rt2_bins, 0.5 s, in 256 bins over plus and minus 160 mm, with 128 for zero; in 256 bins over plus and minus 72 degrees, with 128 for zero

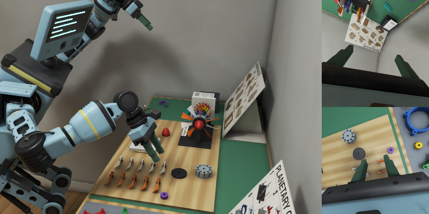R 593 -503 932, 49 -20 -85, -38 -92 -1, 44. L 602 47 1268, 71 0 -71, 0 100 0, 110. Base. Camera 493 -1432 1503, 11 91 -39, 99 -11 2

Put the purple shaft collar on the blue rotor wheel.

0 141 77 80 128 128 108 154 128 128 128 128 128 128 0 128 128 128
